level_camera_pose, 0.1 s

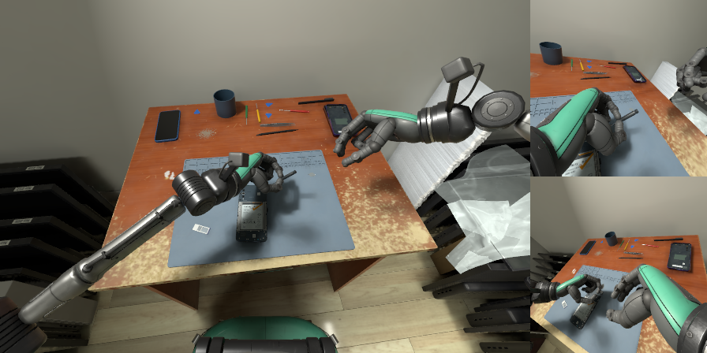R 153 323 309, -73 63 -27, -22 16 96, 19, tips 15 16 124, 21 49 123, 4 50 122, -9 33 67, -19 34 62. L 42 424 311, 80 60 0, 0 0 -100, 0, tips 18 -36 106, 19 -53 108, 7 -44 67, -10 -41 60, -21 -40 55. Base. Head 0 44. Camera 1258, 0 80 60, 100 0 0
R538581327427563473478516596019t500500500i500500500m500500500r500500500l500500500 L511606328580560500500500400000t500500500i500500500m500500500r500500500l500500500 B500500500 E500500

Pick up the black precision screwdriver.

R538581327427563473478516596018t500499500m500499500r500499501l501500500 Lt500498499i500502499l501500500
